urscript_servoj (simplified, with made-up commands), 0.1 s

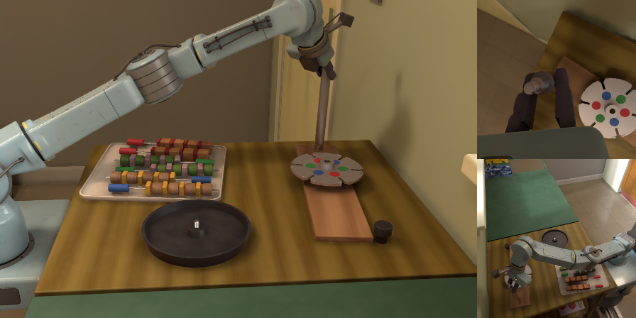R joints -25 67 -103 38 81 108 100, 802 145 202, 52 38 -76, 59 -81 0, 21. Torso joints 510. Base. Camera 472 -958 510, 10 90 -42, 99 -11 2
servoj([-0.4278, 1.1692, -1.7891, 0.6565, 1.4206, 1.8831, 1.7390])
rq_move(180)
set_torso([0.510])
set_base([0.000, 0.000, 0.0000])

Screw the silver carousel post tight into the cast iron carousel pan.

servoj([-0.4257, 1.1676, -1.7888, 0.6521, 1.4208, 1.8832, 1.7417])
rq_move(212)
